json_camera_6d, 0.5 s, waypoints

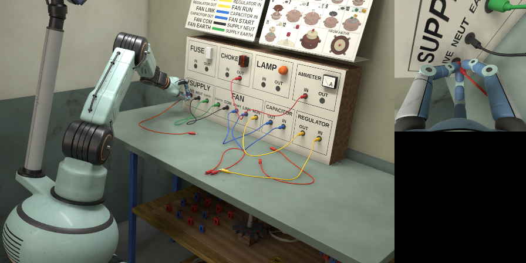R -47 -165 2062, 60 29 75, -41 91 -2, 5, tips 0 -9 143, 12 4 146, -10 4 146. Base. Camera 630, 7 -94 -34
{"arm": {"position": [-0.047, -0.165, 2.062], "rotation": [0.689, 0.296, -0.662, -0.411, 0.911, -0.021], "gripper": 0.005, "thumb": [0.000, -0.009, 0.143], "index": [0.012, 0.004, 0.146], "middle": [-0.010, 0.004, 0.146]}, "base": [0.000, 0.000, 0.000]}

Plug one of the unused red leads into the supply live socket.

{"arm": {"position": [-0.034, -0.168, 2.074], "rotation": [0.688, 0.296, -0.663, -0.411, 0.911, -0.020], "gripper": 0.019, "thumb": [0.000, 0.007, 0.134], "index": [-0.019, -0.012, 0.121], "middle": [0.020, -0.013, 0.122]}, "base": [0.000, 0.000, 0.000]}
